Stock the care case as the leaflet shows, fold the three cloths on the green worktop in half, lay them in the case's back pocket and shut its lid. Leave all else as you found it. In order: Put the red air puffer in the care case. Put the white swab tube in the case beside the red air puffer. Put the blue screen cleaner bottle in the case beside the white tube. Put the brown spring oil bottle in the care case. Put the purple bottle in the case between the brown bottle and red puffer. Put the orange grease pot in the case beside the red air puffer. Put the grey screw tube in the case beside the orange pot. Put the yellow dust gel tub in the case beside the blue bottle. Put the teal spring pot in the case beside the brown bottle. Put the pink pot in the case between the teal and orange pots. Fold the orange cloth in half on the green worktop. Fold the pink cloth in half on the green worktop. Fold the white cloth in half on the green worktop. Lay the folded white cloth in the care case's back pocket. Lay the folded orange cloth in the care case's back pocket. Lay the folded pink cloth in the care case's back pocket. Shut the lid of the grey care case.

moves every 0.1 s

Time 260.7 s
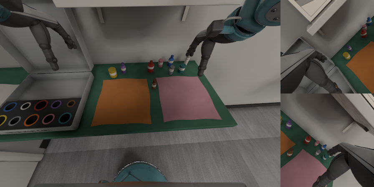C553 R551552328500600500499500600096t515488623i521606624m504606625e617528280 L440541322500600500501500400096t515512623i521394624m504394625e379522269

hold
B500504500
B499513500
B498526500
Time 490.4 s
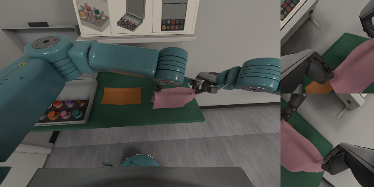C553 R568588322500600500496500600002t516539623i522556625m504557625e632532259 L520582323500600500505500400000t516469624i522456623m505458623e449535307

hold
hold
R500501500 L500502501
R500504501 L500505502
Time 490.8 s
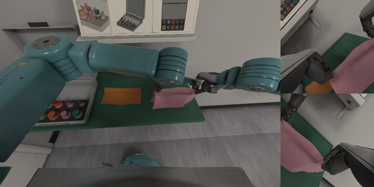C553 R568588322500600500496500600002t516539623i522556625m504557625e632532259 L520582323500600500505500400000t516469624i522456623m505458623e449535307

R500507502 L500509502
R500509502 L500512503
R500511502 L499513504
R500511502 L499513505500501499500
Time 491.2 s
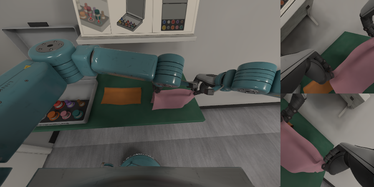C553 R568592323500600500496500600002t516539623i522556625m504557625e632533260 L520587324500600500505500400000t516469624i522456623m505458623e448538307

R500511503 L499513506
R500511504 L500512508
R499511505 L500511508
R500510506 L500511508
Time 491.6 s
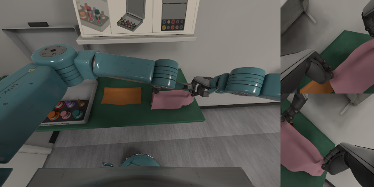C553 R568597325500600500496500600002t516539623i522556625m504557625e631534262 L520592328500600500504500400000t516469624i522456623m505458623e447541307

R500510506 L499510509
R500509507 L500510509
R500509507e497498507 L500511509
R499509507 L500511509
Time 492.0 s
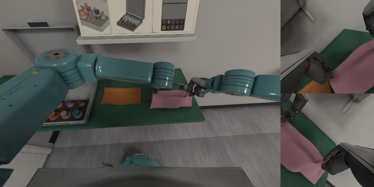C553 R568601328500600500496500600002t516539623i522556625m504557625e630535265 L520597331500600500504500400000t516469624i522456623m505458623e447543307

R499508508 L499510509
R500510507 L499510509
R500509507 L500511509
R500509507 L500511510e502502500
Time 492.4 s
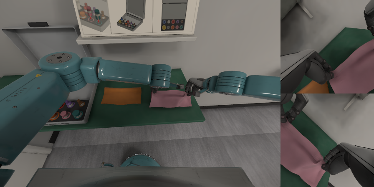C553 R568604331500600500496500600002t516539623i522556625m504557625e628535267 L519601335500600500504500400000t516469624i522456623m505458623e447546307

R500509508 L500510509
R500509508 L500510509
R499508508 L500510509
R499508508 L499510509
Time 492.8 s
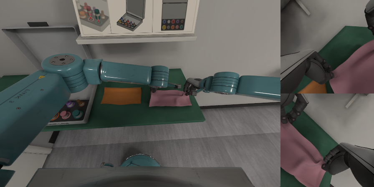C553 R568608334500600500496500600002t516539623i522556625m504557625e627537270 L520606339500600500504500400000t516469624i522456623m505458623e448547306

R500508508 L499510509
R500508509 L500511509
R500508509 L500510509
R500508508 L499510509
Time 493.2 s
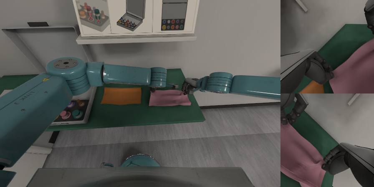C553 R568612338500600500496500600002t516539623i522556625m504557625e625538273 L519610343500600500504500400000t516469624i522456623m505458623e448549306

R499506507 L499509509
R500505506 L500508508
R500504505 L500506506
R500503503 L500505503
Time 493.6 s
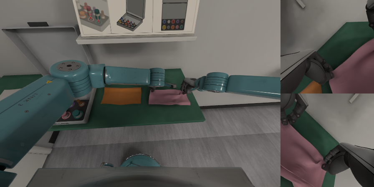C553 R567614341500600500496500600002t516539623i522556625m504557625e624539275 L519614347500600500504500400000t516469624i522456623m505458623e449551305

hold
hold
hold
hold
L500500501
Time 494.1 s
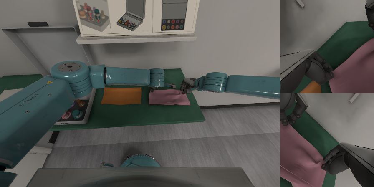C553 R567614341500600500496500600002t516539623i522556625m504557625e624539275 L519614347501600500504500400000t516469624i522456623m505458623e449552305

Rt501510496i499493497m500499499 Lt501486496i498503498m500496500
Rt500495500i499505499m500507500 Lt500496499i500490501m500487501
Rt499485501i499513500m500513501 Lt499503501i500480502m500482502
Rt499483501i500515500m500512500 Lt500505501i500480502m500480502
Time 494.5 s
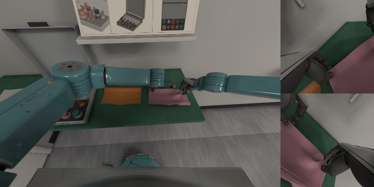C553 R567614341500600500496500600019t515531624i521564625m504566625e624539275 L519614347501600500504500400010t515468624i521443625m505443624e449552305

Rt499488501i500511501 Lt500506501i500484500
Ri500504500 Li500494500m500494501
Rt500499500
hold
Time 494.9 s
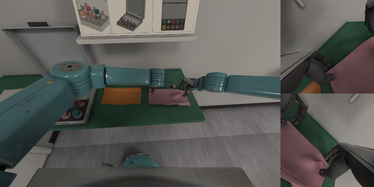C553 R567614341500600500496500600033t515523624i521571625m504571625e624539275 L519614347501600500504500400024t515473624i521433625m504434626e449552305

hold
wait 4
R500499501 L500497500
R500497502 L500494500499499500500
R499494503 L500490500
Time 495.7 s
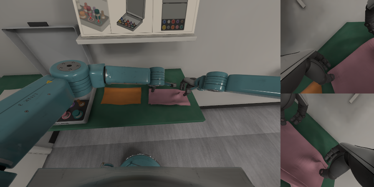C553 R567614342500600500496500600033t515523624i521571625m504571625e624539275 L519613347500600499505499400025t515473624i521433625m504434626e449551305

R499492504499500500500 L500487499500500501500
R500491504 L500484497e500488502
R500490503 L500484496
R500491502 L500486495
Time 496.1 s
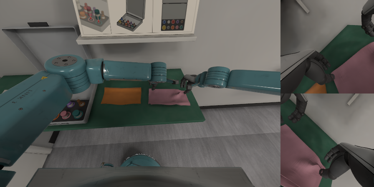C553 R567610343500600500496500600033t515523624i521571625m504571625e623537276 L519606346500600500504500400025t515473624i521433625m504434626e449547306

R500493502 L500489496
R500494502 L500492497
L500495498
R500499500
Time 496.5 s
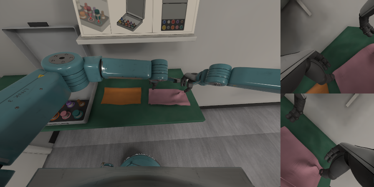C553 R567608344500600500496500600033t515523624i521571625m504571625e623536276 L519603345500600500504500400025t515473624i521433625m504434626e448546306

hold
hold
R500501502t500494500i500506500m500506500
R500502503t500489500i500511500m500511500
R500503504
